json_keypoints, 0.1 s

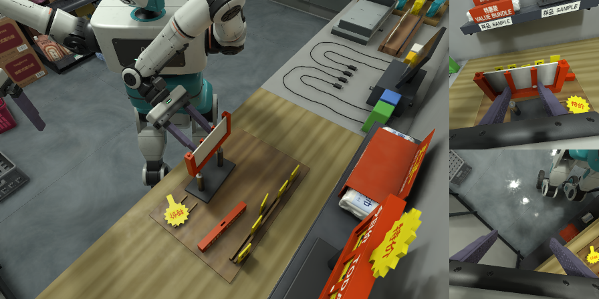R 382 -335 260, 0 0 -100, 0 100 0, 128. L 383 169 189, 42 69 -58, 83 -56 -6, 64. Base. Camera 868 224 796, -60 0 -80, 0 100 0
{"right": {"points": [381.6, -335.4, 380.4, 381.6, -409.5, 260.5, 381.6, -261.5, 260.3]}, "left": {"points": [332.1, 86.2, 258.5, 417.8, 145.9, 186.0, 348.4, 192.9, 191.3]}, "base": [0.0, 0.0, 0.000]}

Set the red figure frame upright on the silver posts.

{"right": {"points": [381.5, -335.5, 380.5, 381.6, -409.4, 260.4, 381.5, -261.4, 260.5]}, "left": {"points": [331.7, 82.6, 235.7, 415.4, 146.6, 167.3, 352.6, 186.0, 167.5]}}
